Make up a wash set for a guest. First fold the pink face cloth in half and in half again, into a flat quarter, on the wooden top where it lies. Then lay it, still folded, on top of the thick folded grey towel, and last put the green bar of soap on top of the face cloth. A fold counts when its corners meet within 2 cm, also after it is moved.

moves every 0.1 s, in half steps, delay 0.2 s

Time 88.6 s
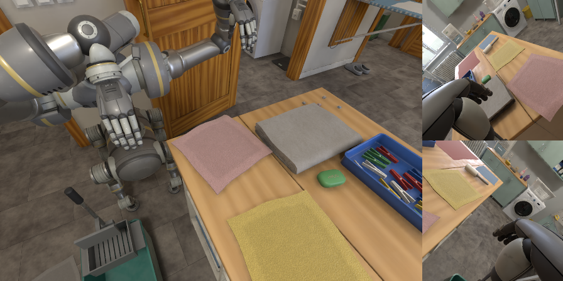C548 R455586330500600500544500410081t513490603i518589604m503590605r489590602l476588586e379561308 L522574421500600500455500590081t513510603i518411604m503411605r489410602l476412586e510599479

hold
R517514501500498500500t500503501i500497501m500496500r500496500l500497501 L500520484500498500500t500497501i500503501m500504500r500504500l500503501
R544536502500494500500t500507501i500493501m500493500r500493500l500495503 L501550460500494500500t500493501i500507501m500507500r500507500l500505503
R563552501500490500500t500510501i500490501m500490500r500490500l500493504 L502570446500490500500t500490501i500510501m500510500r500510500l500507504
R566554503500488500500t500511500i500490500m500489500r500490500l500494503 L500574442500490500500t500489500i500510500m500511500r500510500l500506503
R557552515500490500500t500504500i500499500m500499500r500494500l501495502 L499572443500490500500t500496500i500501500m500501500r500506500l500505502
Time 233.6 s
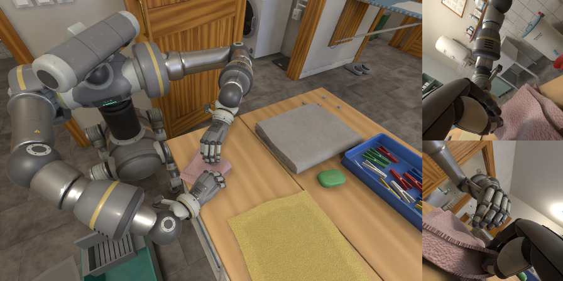C548 R503634325545571554545429554003t512529605i518547607m503542606r489540602l477540591e406593309 L499628339497590457551538577002t513468605i517454606m504454605r489453602l477451592e527600451

Rt501511497i499492498m501495498 L512516517522502494500
Rt502516494i498490496m501494496 L510508516522502494500
Rt502519494i499489496m501493496 L507502511514502498500
Rt502518494 Lt500501500
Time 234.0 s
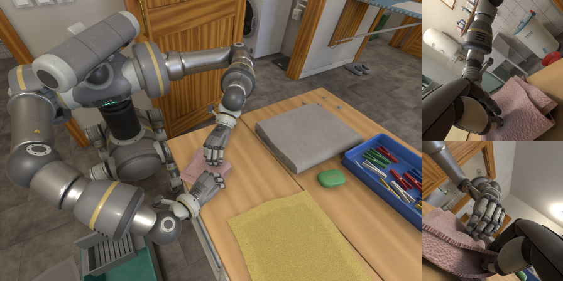C548 R503634325545571554545429554001t512529606i518544606m503541607r489538602l477540591e406593309 L501633342499595470553526580001t513467605i517454606m504454605r489453602l477451592e528599449

L500502500501500498500
hold
hold
Lt500502500
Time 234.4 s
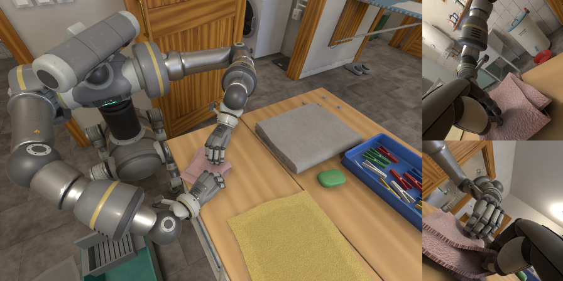C548 R503634325545571554545429554000t513530606i520544606m503541607r489538602l477540591e406593309 L502633343500597474554522581001t513467604i517454606m504454605r489453602l477451592e528599449

R500500500m501494496
R502498501t501512496i498494498m501498498r500503500l499504501
R502496504503500500500t500509498i498496499m501499498r500504500l499504500 L500500500
R501492506504498498500t500502499i499503500m501505499r500507500l500507500
R498490503504498495500t500505499i499500500m500502499r500504500l500503500
R494490501504500495500t500502499i499503499m500505499r500506500l500505500
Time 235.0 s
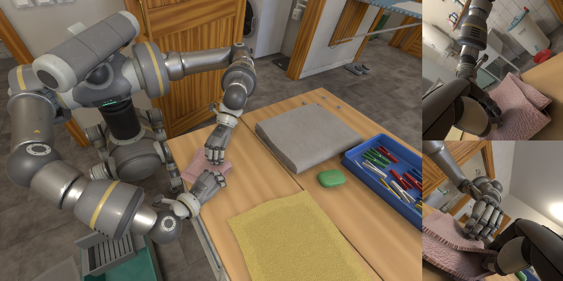C548 R503633326545569556545428553001t512530606i518545606m503544606r489542602l476544592e406593309 L502633343500597474554522581002t512468604i517454606m504454605r489453602l477451592e528599449

R487492497504502498500t501505499i499501498m500501500r500501500l500502500
R483494486t501500499i499505498m500503500r500504500l500504500
R479496476501504498500t501501499i500502498m500501500r500501500l501502500 Lt500500501
R473498469501510498500t501497499i500505498m500504500r500504500l501504500 L500500500
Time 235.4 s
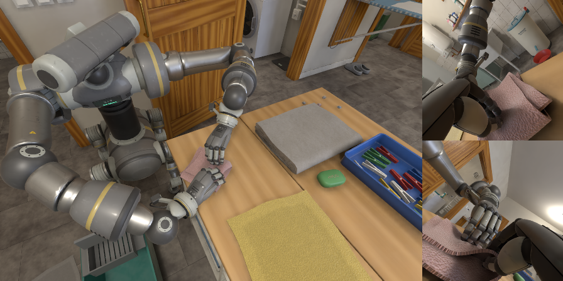C548 R501631325547567557543426551003t512532605i517548605m503547606r489547602l476548592e403593307 L502633343500597474554522581002t512469604i517454606m504454605r489453602l477451592e528599449

R466496466502514497500t500497500i500502499m500502500 L500496500
R459494468502520497500t500493500i500504500m500505500r500505500l500505500 L498482503496504499500
R452494477502524497500t500491501i500505502m500507500r500507500l500507500 L494468511490508497500
R442496495501526498500t500490501i500508502m500510500r501509500l500508500 L486454522488510493500
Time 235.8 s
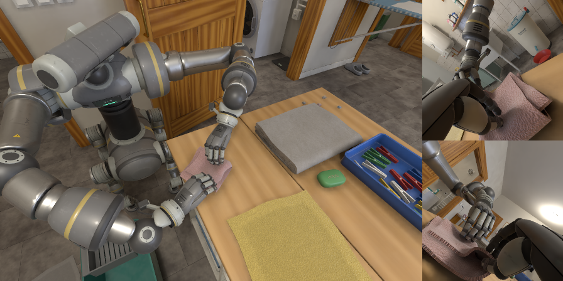C548 R494630317554565553547424545010t513529604i517552603m503551605r489551602l477553592e392591302 L502632343499596473555523580002t512468605i517454606m504454605r489453602l477451592e528599449

R439498510501528498500t500491500i500507501m500508500r500509500l500509500 L478450531486512489500
R441500523500528500500r500506500l500506500 L474458533486514489500
R445504531500526500500 L478470528486512492500
R456502534500522500500 L488484516491506495500
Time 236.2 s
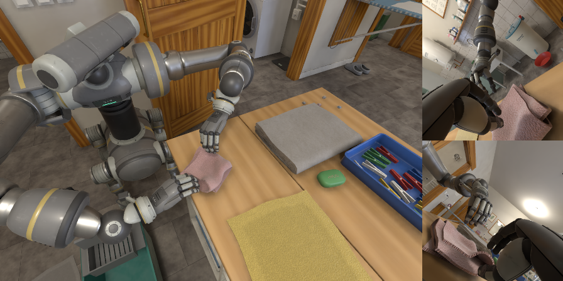C548 R482630318565564540555424534030t513518605i517561605m503561605r489561602l477563592e371590297 L498622349503593463564526572002t512469605i517454606m504454605r489453602l477451592e525599456

R465502528500516500500 L496496505
R482502516500508500500 Lt500499499
R495502506
hold
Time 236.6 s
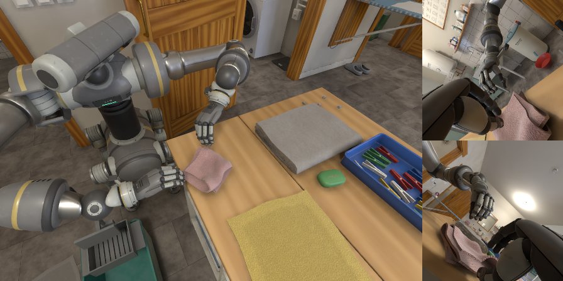C548 R474630323570564532559424527032t513517604i517561605m503561605r489562602l477564592e357596296 L496620351504591459566528570002t512468605i517454606m504454605r489453602l477451592e524600459

hold
R524500489500490500500
R552500480502478501500
R569500480500472503500
R573500488498472503500
